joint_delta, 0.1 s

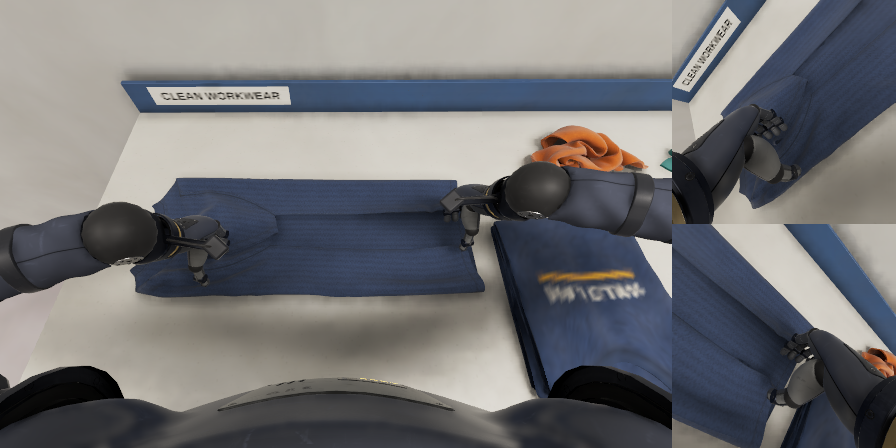R joints 74 67 -100 129 46 -64 67, 411 -240 848, -22 -3 -98, 97 10 -22, 59, tips 15 10 125, 21 84 125, 4 84 125, -12 85 122, -28 87 110. L joints 39 71 -67 141 40 -75 63, 339 228 853, -24 4 -97, -96 15 24, 60, tips 15 -10 125, 21 -84 125, 4 -85 126, -13 -85 121, -28 -87 110. Torso joints 692. Base. Head 0 60. Camera 116 0 1387, 50 0 -87, 0 -100 0

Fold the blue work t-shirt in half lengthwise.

R510529502530511517446501t500500500m500500500r500500500l500500500 L532490509495554504418501t500500500i500500500m500500500r500500500l500500500 B500500500
